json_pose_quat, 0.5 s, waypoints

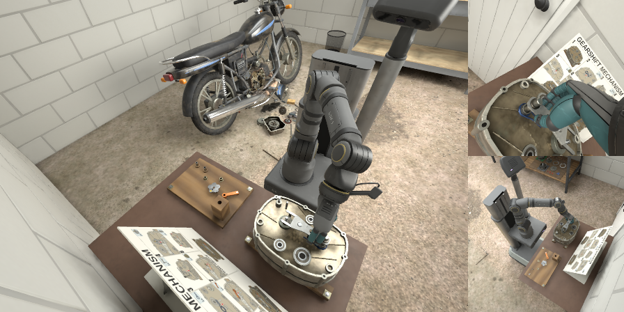R 402 192 139, 0 0 -100, 100 1 0, 19, tips 12 25 104, 17 56 105, 3 56 105. Base. Camera 700 189 695, -52 -44 -73, -60 79 -6
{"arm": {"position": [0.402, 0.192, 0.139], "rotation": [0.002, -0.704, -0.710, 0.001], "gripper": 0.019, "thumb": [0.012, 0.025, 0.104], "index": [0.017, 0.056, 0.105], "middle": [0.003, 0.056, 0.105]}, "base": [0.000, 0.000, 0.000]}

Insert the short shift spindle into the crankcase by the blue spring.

{"arm": {"position": [0.402, 0.192, 0.130], "rotation": [0.002, -0.705, -0.709, 0.001], "gripper": 0.004, "thumb": [0.015, 0.046, 0.096], "index": [0.017, 0.042, 0.100], "middle": [0.004, 0.048, 0.102]}}
